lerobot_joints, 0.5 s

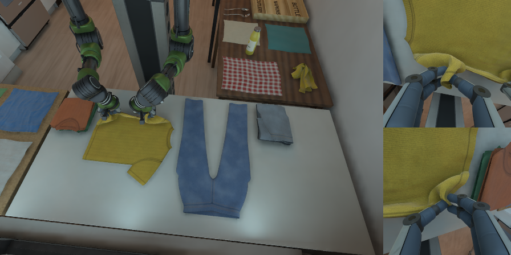R joints -22 -6 109 24 -105 114, 360 -102 52, -13 -34 -93, 16 -93 32, 0, tips 0 -7 143, 12 9 146, -12 7 145. L joints -10 -6 114 41 -103 124, 369 95 92, -24 0 -97, 15 -99 -4, 0, tips 0 6 143, 12 -7 146, -12 -6 145. Torso joints 657. Base. Camera 826 329 838, -48 -2 -88, -11 99 3
{"right_j1.pos": -22.1, "right_j2.pos": -5.7, "right_j3.pos": 108.8, "right_j4.pos": 23.8, "right_j5.pos": -105.1, "right_j6.pos": 113.5, "right_grip.pos": 0, "right_thumb_x.pos": 0.0, "right_thumb_y.pos": -7.1, "right_thumb_z.pos": 143.1, "right_index_x.pos": 11.5, "right_index_y.pos": 8.5, "right_index_z.pos": 145.5, "right_middle_x.pos": -11.5, "right_middle_y.pos": 6.5, "right_middle_z.pos": 145.3, "left_j1.pos": -9.6, "left_j2.pos": -6.1, "left_j3.pos": 114.1, "left_j4.pos": 41.0, "left_j5.pos": -102.6, "left_j6.pos": 124.5, "left_grip.pos": 0, "left_thumb_x.pos": 0.0, "left_thumb_y.pos": 6.3, "left_thumb_z.pos": 143.2, "left_index_x.pos": 11.5, "left_index_y.pos": -7.3, "left_index_z.pos": 145.5, "left_middle_x.pos": -11.5, "left_middle_y.pos": -6.4, "left_middle_z.pos": 145.4, "t1.pos": 657.2, "forward.pos": 0.0, "left.pos": 0.0, "turn_left.pos": 0.0}

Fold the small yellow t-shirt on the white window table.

{"right_j1.pos": -18.0, "right_j2.pos": 3.0, "right_j3.pos": 95.9, "right_j4.pos": 30.9, "right_j5.pos": -114.5, "right_j6.pos": 114.1, "right_grip.pos": 0, "right_thumb_x.pos": 0.0, "right_thumb_y.pos": -5.1, "right_thumb_z.pos": 142.3, "right_index_x.pos": 11.5, "right_index_y.pos": 5.3, "right_index_z.pos": 144.2, "right_middle_x.pos": -11.5, "right_middle_y.pos": 4.7, "right_middle_z.pos": 144.6, "left_j1.pos": -7.7, "left_j2.pos": 3.1, "left_j3.pos": 99.2, "left_j4.pos": 43.9, "left_j5.pos": -106.5, "left_j6.pos": 126.3, "left_grip.pos": 0, "left_thumb_x.pos": 0.0, "left_thumb_y.pos": -4.4, "left_thumb_z.pos": 138.2, "left_index_x.pos": 11.5, "left_index_y.pos": 2.5, "left_index_z.pos": 141.4, "left_middle_x.pos": -11.5, "left_middle_y.pos": 2.6, "left_middle_z.pos": 141.4, "t1.pos": 657.2, "forward.pos": 0.0, "left.pos": 0.0, "turn_left.pos": 0.0}
